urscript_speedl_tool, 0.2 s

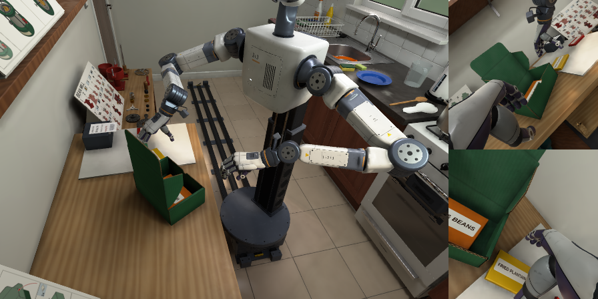R -243 693 851, -2 100 -1, -81 -2 -58, 96, tips 15 -20 119, 21 114 120, 4 114 121, -13 115 117, -27 107 100. L 62 668 670, -41 91 2, 91 41 -6, 42, tips 15 -18 124, 21 -75 125, 4 -76 125, -13 -76 122, -28 -77 110. Base. Camera 1654, 3 64 77, 100 -5 0

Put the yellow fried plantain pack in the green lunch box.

speedl(in_tool([-0.064, 0.016, 0.076, 0.07, 0.00, 0.07]), a=5) # right
rq_move(0) # right
set_thumb([0.000, 0.000, 0.000]) # right
set_index([0.000, 0.000, 0.000]) # right
set_middle([0.000, 0.000, 0.000]) # right
set_ring([0.000, 0.000, 0.000]) # right
set_little([0.000, 0.000, 0.000]) # right
speedl(in_tool([0.000, 0.000, 0.000, 0.00, 0.00, 0.00]), a=5) # left
rq_move(143) # left
set_thumb([0.000, 0.000, 0.000]) # left
set_index([0.000, 0.000, 0.000]) # left
set_middle([0.000, 0.000, 0.000]) # left
set_ring([0.000, 0.000, 0.000]) # left
set_little([0.000, 0.000, 0.000]) # left
set_base([0.000, 0.000, 0.00])
